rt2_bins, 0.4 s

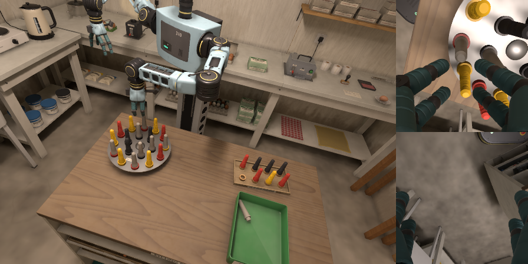R 310 -360 267, 0 0 -100, 0 100 0, 112, tips 19 -66 131, 19 66 131, -19 66 131, -19 -66 131. L 417 81 159, 0 0 -100, 66 75 0, 26, tips 19 21 131, 19 -22 131, -19 -22 131, -19 21 131. Base. Camera 892 738 829, -60 -39 -70, -64 76 13

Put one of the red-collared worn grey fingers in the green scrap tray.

0 128 128 128 128 128 128 0 128 128 128 128 128 128 128 128 128 128 128 128 127 128 104 128 128 128 201 128 126 128 128 130 128 128 130 128 128 126 128 128 128 128
